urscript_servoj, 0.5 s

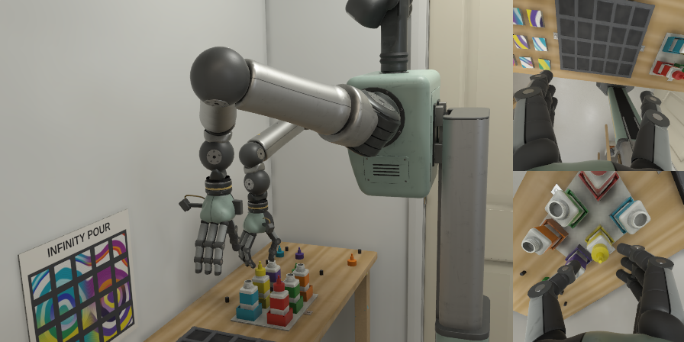R joints 82 29 -106 104 -72 -11 115, 462 -118 970, 0 1 -100, 66 75 0, 61, tips 0 -37 145, 23 35 147, 0 42 147, -23 35 147. L joints 126 55 -132 134 -69 7 -107, 392 275 1125, 0 0 -100, 0 -100 0, 126, tips 0 76 145, 23 -74 147, 0 -74 147, -23 -74 147. Torso joints 907. Base. Camera -159 1394 1575, 37 -91 -20, -93 -37 -4
servoj([1.4356, 0.5057, -1.8483, 1.8073, -1.2570, -0.1925, 2.0043]) # right
rq_move(131) # right
set_thumb([0.000, -0.037, 0.145]) # right
set_index([0.023, 0.035, 0.147]) # right
set_middle([0.000, 0.042, 0.147]) # right
set_ring([-0.023, 0.035, 0.147]) # right
servoj([2.2053, 0.9585, -2.3035, 2.3317, -1.1965, 0.1229, -1.8752]) # left
rq_move(0) # left
set_thumb([0.000, 0.076, 0.145]) # left
set_index([0.023, -0.074, 0.147]) # left
set_middle([0.000, -0.074, 0.147]) # left
set_ring([-0.023, -0.074, 0.147]) # left
set_torso([0.907])
set_base([0.000, 0.000, 0.0000])

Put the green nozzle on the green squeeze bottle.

servoj([1.5043, 0.7662, -1.9142, 1.9309, -1.2157, -0.1776, 1.8697]) # right
rq_move(128) # right
set_thumb([0.000, -0.040, 0.145]) # right
set_index([0.023, 0.039, 0.147]) # right
set_middle([0.000, 0.040, 0.147]) # right
set_ring([-0.023, 0.039, 0.147]) # right
servoj([2.2083, 0.9594, -2.3025, 2.3322, -1.1981, 0.1260, -1.8754]) # left
set_torso([0.906])
set_base([0.000, 0.000, 0.0003])
